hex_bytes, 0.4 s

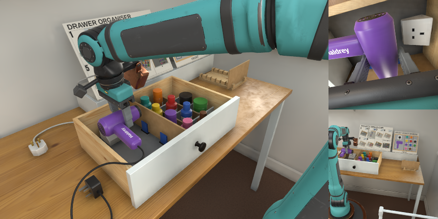R -137 357 522, 7 99 7, -70 0 72, 55. Base. Camera 500, -2 53 85, 100 4 0

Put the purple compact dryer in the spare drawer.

853802B3D800800800974800800800
